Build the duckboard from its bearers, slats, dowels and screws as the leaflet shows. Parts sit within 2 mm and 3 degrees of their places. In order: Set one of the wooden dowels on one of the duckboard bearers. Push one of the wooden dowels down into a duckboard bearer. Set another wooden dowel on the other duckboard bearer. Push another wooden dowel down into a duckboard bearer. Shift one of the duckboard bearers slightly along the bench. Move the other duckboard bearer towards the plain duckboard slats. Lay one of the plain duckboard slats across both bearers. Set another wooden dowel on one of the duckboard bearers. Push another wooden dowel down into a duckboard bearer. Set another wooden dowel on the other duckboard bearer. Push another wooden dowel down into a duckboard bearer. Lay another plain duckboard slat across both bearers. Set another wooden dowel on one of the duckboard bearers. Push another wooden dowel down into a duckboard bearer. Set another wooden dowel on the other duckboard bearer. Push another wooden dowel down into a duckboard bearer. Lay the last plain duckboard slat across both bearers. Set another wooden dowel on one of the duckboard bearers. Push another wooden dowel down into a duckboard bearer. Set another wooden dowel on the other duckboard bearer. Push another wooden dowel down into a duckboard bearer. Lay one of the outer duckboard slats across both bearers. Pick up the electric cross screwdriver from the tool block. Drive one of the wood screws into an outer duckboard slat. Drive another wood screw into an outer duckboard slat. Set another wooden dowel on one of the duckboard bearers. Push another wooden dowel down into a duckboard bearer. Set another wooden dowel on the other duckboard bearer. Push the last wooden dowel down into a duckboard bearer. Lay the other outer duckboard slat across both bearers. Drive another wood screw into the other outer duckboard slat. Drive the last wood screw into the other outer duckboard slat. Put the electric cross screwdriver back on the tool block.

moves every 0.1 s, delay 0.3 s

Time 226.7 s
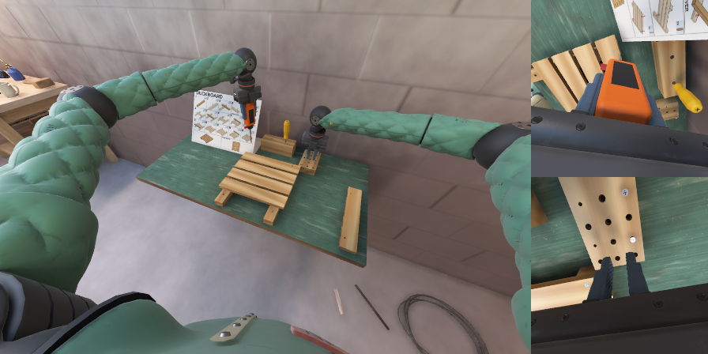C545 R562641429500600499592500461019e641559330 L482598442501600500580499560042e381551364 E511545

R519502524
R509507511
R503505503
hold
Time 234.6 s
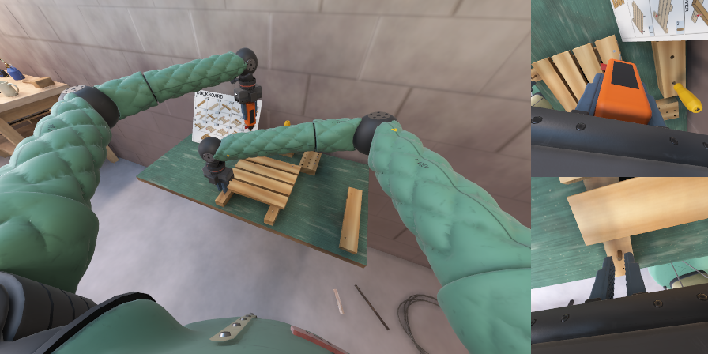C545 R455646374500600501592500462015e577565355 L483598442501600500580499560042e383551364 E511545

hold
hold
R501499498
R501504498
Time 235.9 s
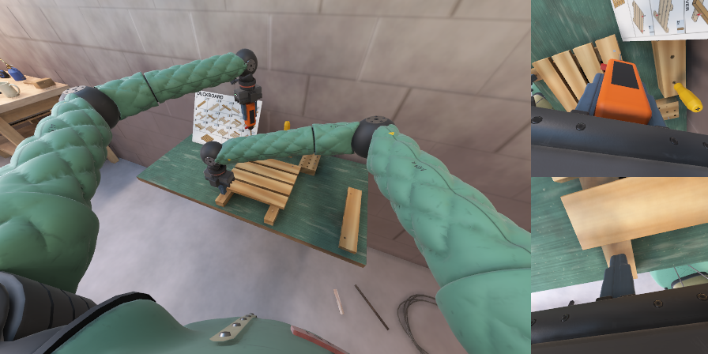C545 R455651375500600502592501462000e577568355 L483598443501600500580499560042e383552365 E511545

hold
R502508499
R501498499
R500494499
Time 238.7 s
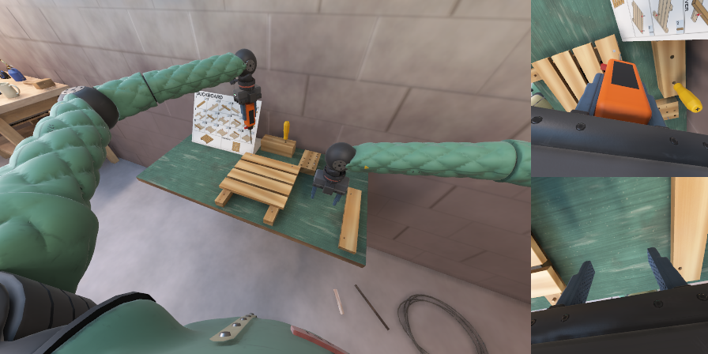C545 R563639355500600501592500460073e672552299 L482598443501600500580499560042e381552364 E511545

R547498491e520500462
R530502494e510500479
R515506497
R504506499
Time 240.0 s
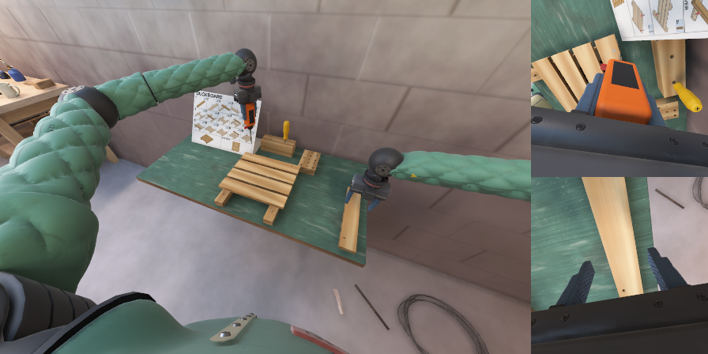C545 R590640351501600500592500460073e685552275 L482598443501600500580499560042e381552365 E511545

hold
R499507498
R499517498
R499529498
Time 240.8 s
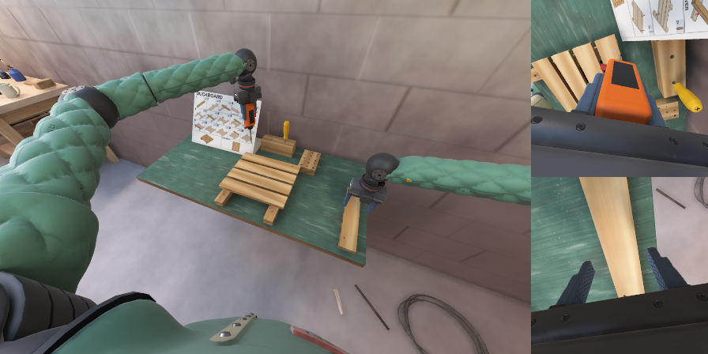C545 R589652351500600500592500460073e684557277 L482598443501600500580499560042e381552365 E511545

R500508499
R499503499
hold
R499499499
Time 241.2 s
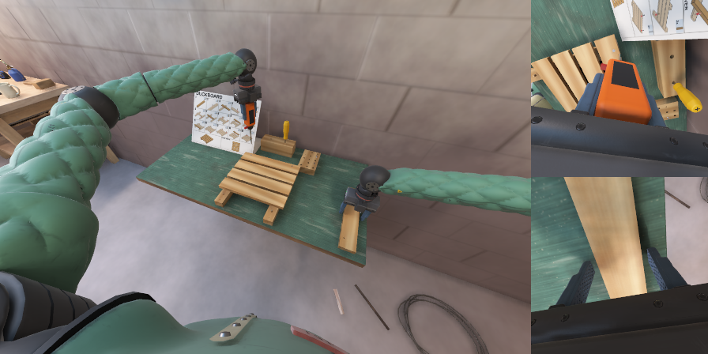C545 R589659351500600500592500460073e684559279 L482598443501600500580499560042e381552365 E511545

R500499499500501500460
R500499499500501500460
R499499499500500500460
R499498499500500499460
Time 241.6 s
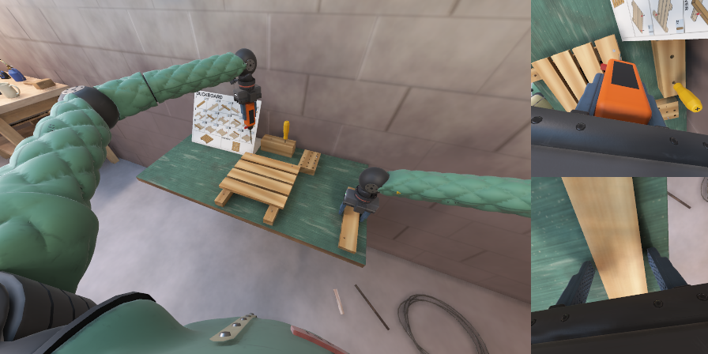C545 R589660351499600500591501460073e683559279 L482598443501600500580499560042e381552365 E511545

R499498499500500500490
R499499499500500500490
R499499499500500500490
hold
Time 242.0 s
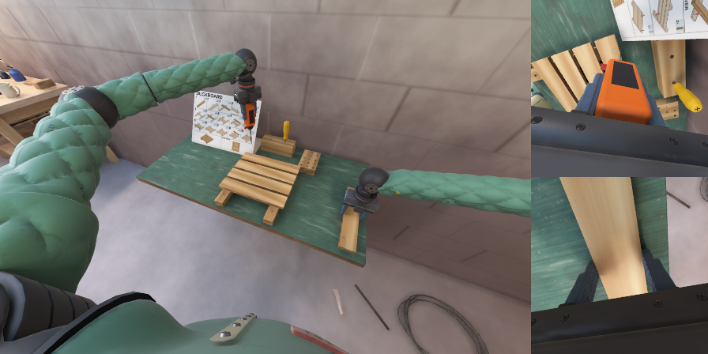C545 R589660351500600500591500459057e683559279 L482598443501600500580499560042e381552365 E511545

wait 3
R500495499
R500490500500499499500
R493481501500497499500
R484475501500493500500
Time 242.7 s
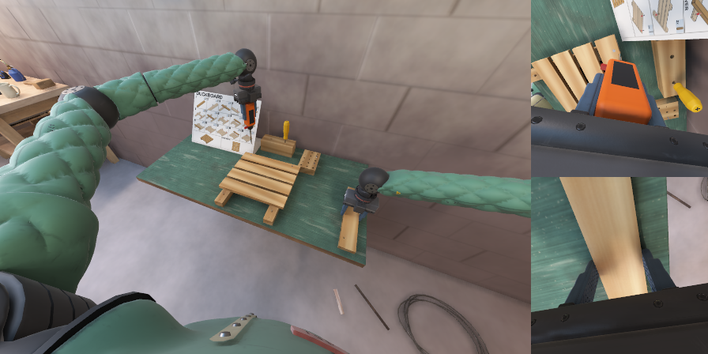C545 R589659351500600500591500459057e683559279 L482598443501600500580499560042e381552365 E511545

R471476502500488500500
R460482502500484500500
R454486503500482500500e476495543
R453487503500481500500
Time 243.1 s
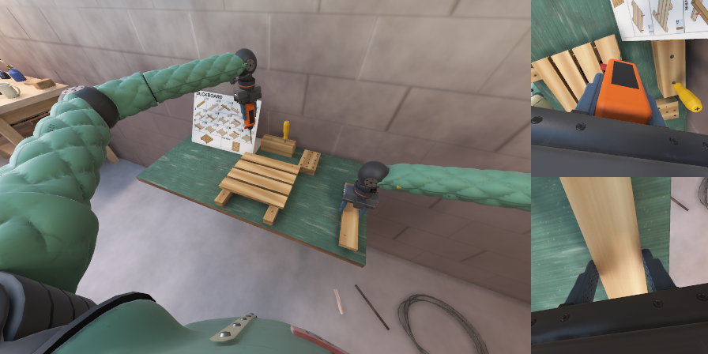C545 R583651352500600500595500469057e682557283 L482598443501600500580499560042e381552365 E511545

R452487503500480500500
R452487502500481500500
R454489502500482500500
R454490503500481500500e467498540
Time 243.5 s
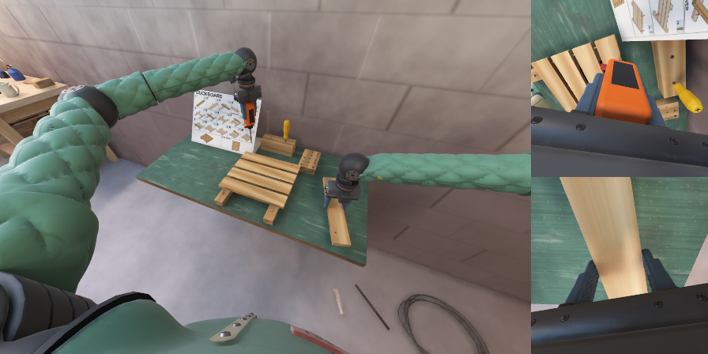C545 R562645353500600500600500499057e672553299 L482597443501600500580499560042e381551364 E511545

R454492503500481501500e464498539
R454492503500481501500e464497537
R454494502500481500500
R455492503500481500500
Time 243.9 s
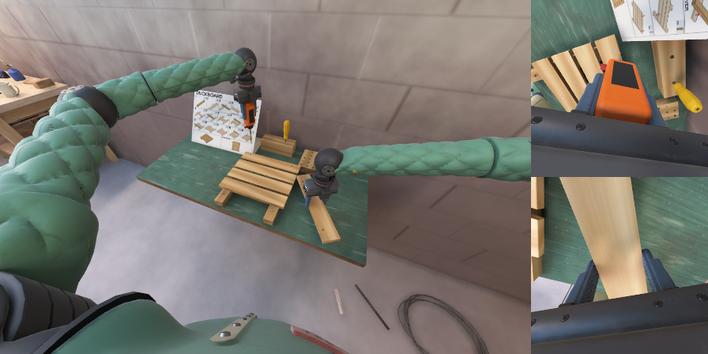C545 R542642354500600500596500526057e659552315 L482598443501600500580499560042e381551364 E511545

R455494502500481500500
R454494502500481501500
R455494503500481501500
R456493503501482501500e458499526
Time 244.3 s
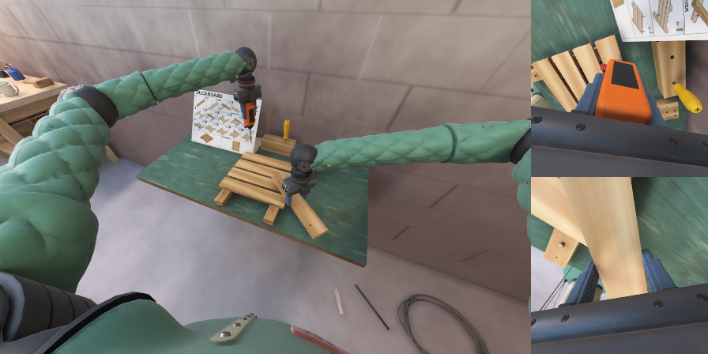C545 R526640356501600499587500549057e643551329 L482597442501600500580499560042e382551364 E511545

R455493503501482500500
R455493502500481500500
R454495502500481500500
R455494503500481501500
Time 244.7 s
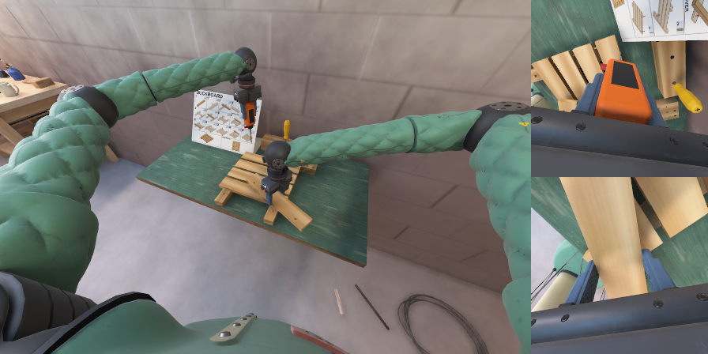C545 R504639357501600500568500573057e626550340 L482598442501600500580499560042e382551364 E511545

R457493502500482501500
R462495501500484501500
R473500501501488500500
R487505500501494500500
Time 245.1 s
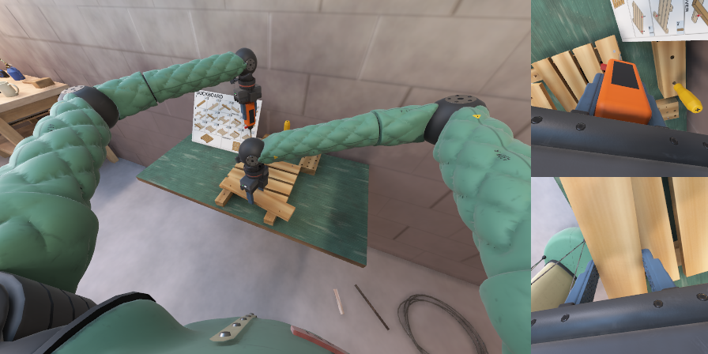C545 R488637359500600499549501587057e609551348 L483598442501600500580499560042e382551364 E511545

R496504499
hold
hold
hold
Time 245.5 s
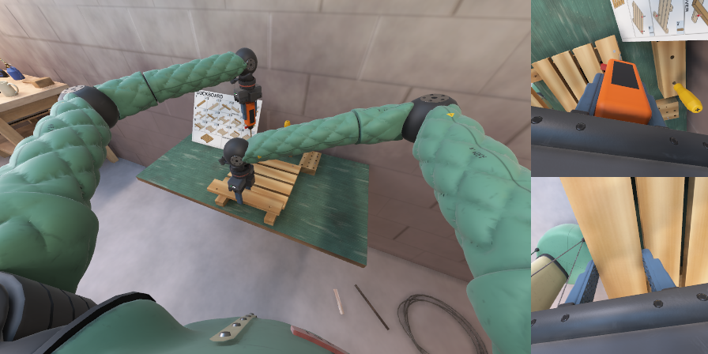C545 R480639359501600500538500592057e602552350 L483598442501600500580499560042e383551364 E511545

hold
hold
R501498499
R502498499
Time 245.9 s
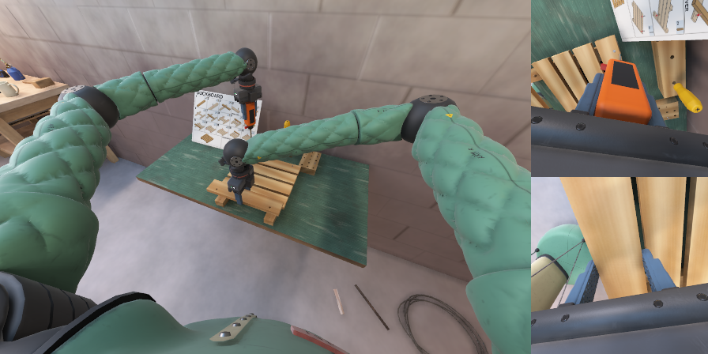C545 R480639359500600500538500592057e601552351 L483598442501600500580499560042e382551364 E511545

hold
hold
hold
R501503498
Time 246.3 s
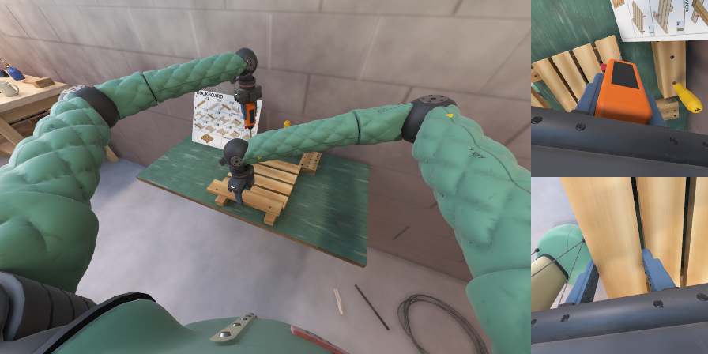C545 R480639359500600500538500592057e602552350 L483598442501600500580499560042e382551364 E511545

R502509498500500501500
R502516498
R502520498500500501500
R501518498
R501513498
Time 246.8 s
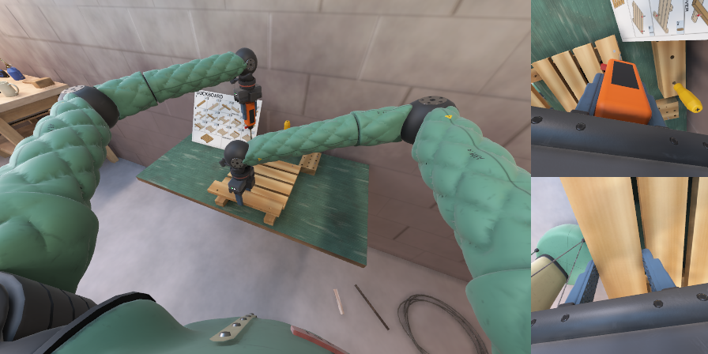C545 R481643359500600500538501592057e602555350 L483598442501600500580499560042e383551364 E511545

R501510499
R501507499
R500503499
hold
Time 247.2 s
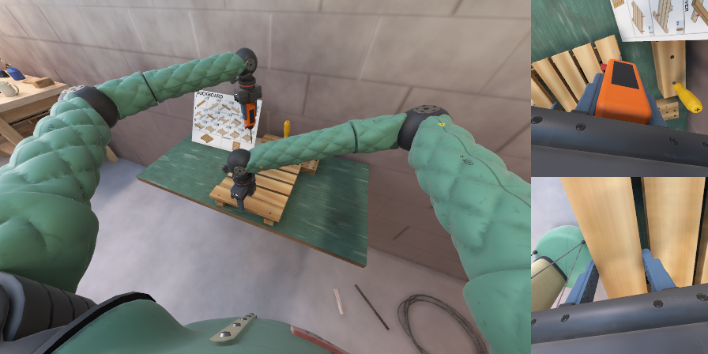C545 R481650359499600500538501592057e602559350 L483598442501600500580499560042e382551364 E511545

hold
hold
R501497499e499501500
R501491499e500497500
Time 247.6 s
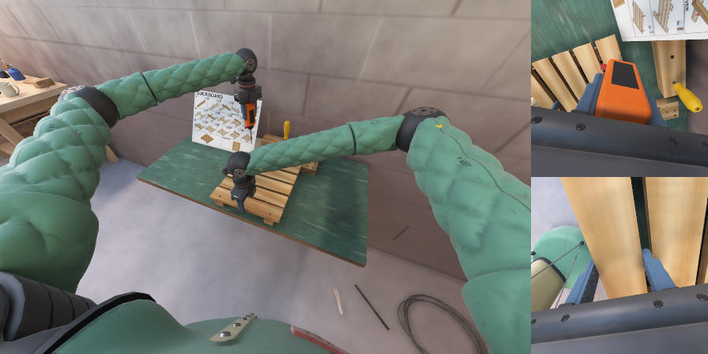C545 R481650359500600500538500592057e601559351 L483598443501600500580499560042e382552365 E511545

R500483499
R501477498
R501475498
R501477498
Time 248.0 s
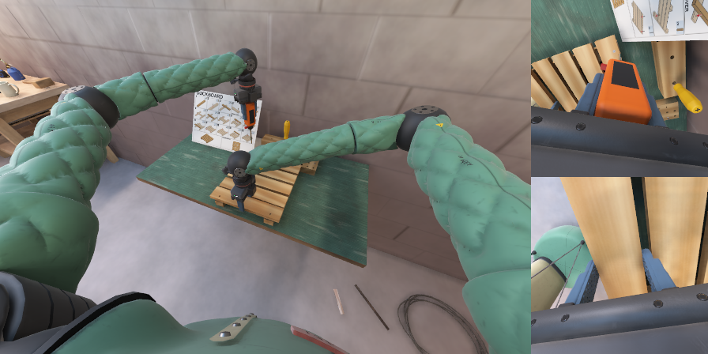C545 R481647359499600499538501592057e602557350 L483598442501600500580499560042e383552364 E511545

R500483499
R500491499
hold
hold
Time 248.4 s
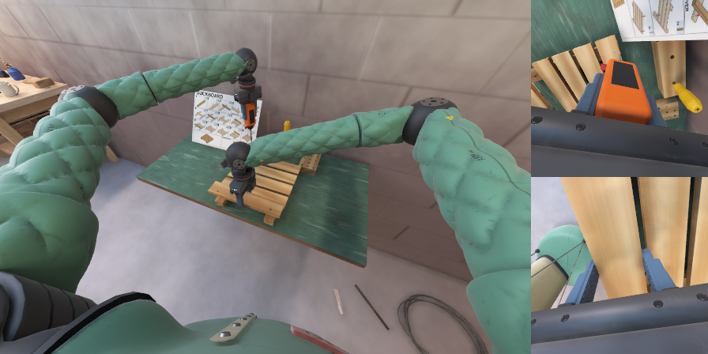C545 R481639359499600500538501592057e603552350 L483598442501600500580499560042e382552364 E511545

hold
R501504499
R500510499
R500517499
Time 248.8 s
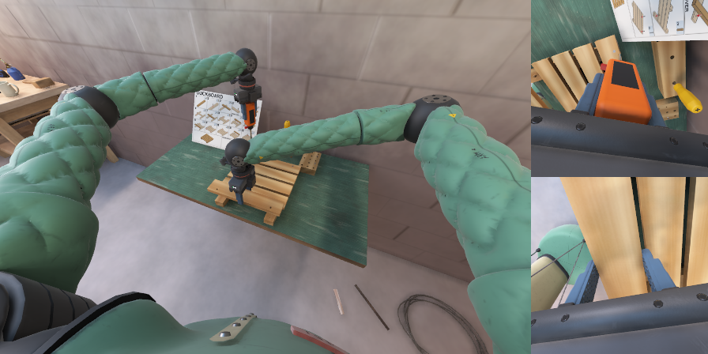C545 R481638359499600500538501592057e603552350 L483598442501600500580499560042e382552364 E511545

R499521500
R500519500
R500514499
R501510499
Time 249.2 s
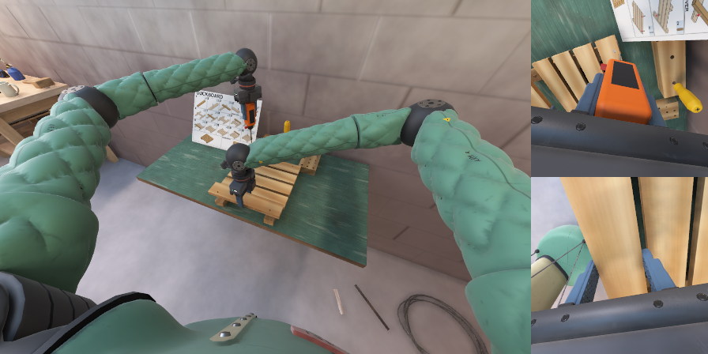C545 R480645359499600499538501592057e602556350 L483598442501600500580499560042e382552364 E511545

R501507499
R501503499
R501501499500500500500
hold
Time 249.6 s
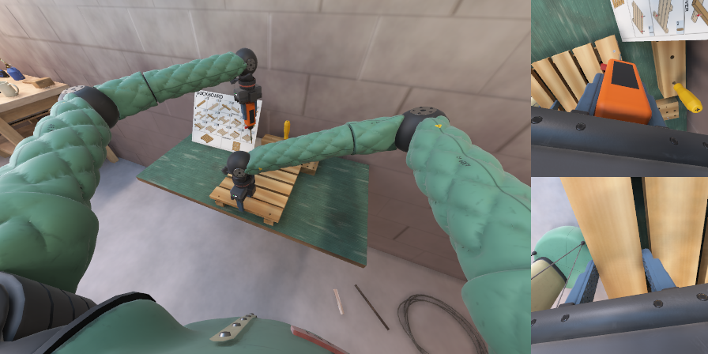C545 R480651359499600500539501592057e601560350 L483598442501600500580499560042e382551364 E511545

hold
R501504498
R501508498
R502511498
R502514498
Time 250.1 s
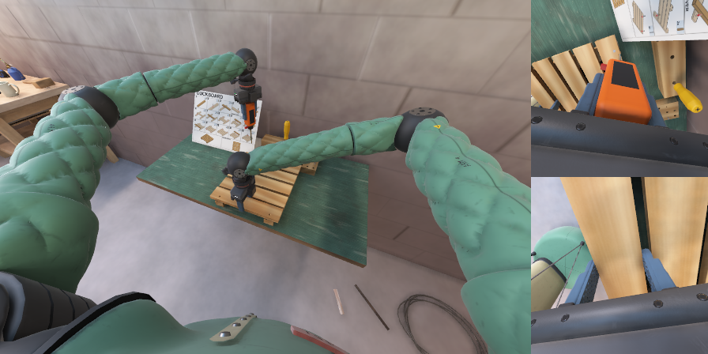C545 R480651359499600500539500592057e601560351 L483598442501600500580499560042e383552364 E511545

R503517498
R503518497
R503519497
hold
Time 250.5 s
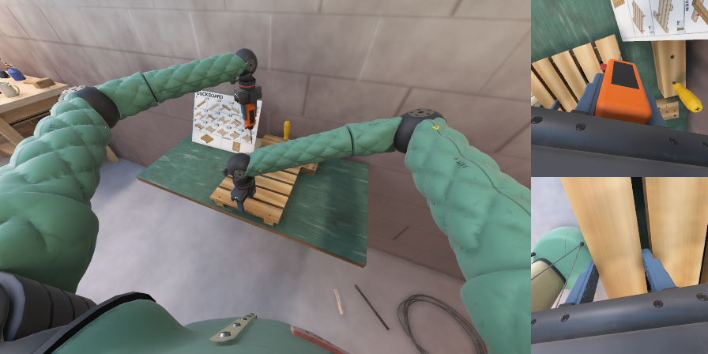C545 R480653360499600500539500592058e601561351 L483598443501600500580499560042e383552365 E511545

hold
hold
R503507498 L507497497
R503501498499500499510 L515498495
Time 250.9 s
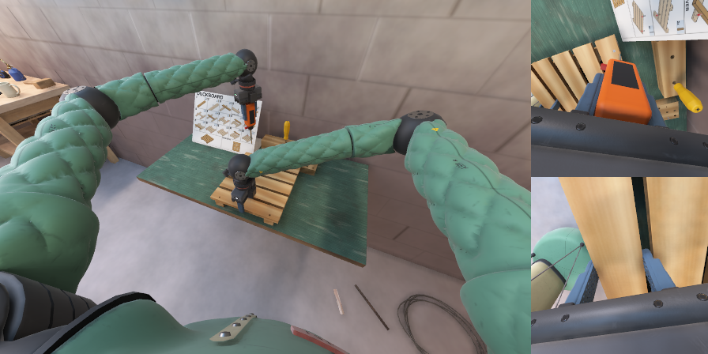C545 R480654360499600500539500592058e601562351 L483598443501600500580499560042e383552365 E511545

R503499498499500499504 L530499492500500501500
L542499488
L552500485e539503516
R501498497 L554501484e540502515
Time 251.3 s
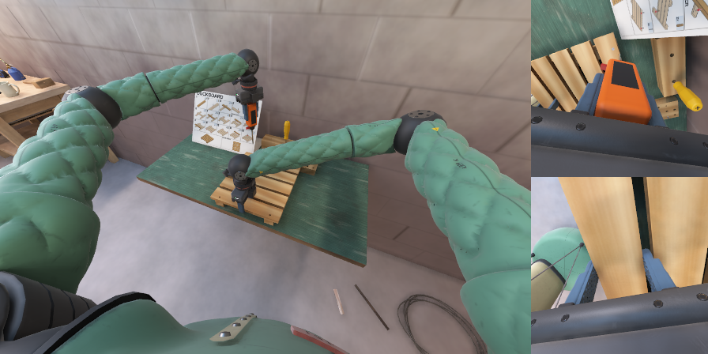C545 R481653360499600500539500592057e602561351 L487599442501600500580499560042e387552366 E511545

R500495497e497499501 L557502483e545504515
R500491498 L555502484e546506514
R499484499 L557502484e549507513
R502480498500501500500 L557503484e549507511
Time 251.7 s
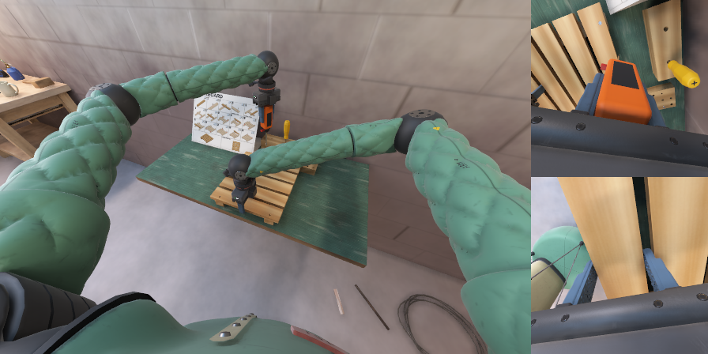C545 R481653359500600500539500592062e601560350 L508599436500600500580500560042e401551372 E511545

R513474498500503500500 L558503484e552507510
R527474497500506500500 L558503485e555506509
R542480496500510500500 L557502485e552504506
R553488495500513500500 L555502485
